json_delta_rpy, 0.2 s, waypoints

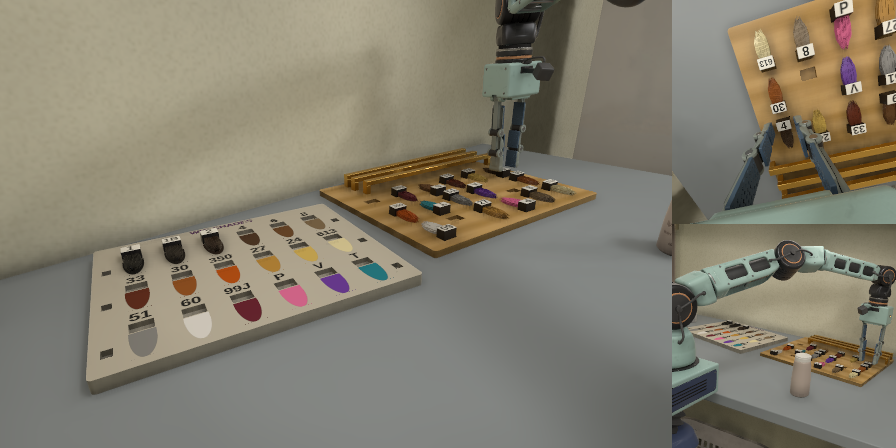R 595 -373 49, -5 0 -100, 12 99 0, 36. Base. Camera 156 405 275, 73 -56 -40, -62 -78 -4

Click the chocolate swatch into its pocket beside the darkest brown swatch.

{"arm": {"position": {"x": 0.0, "y": 0.0, "z": -7.0}}}
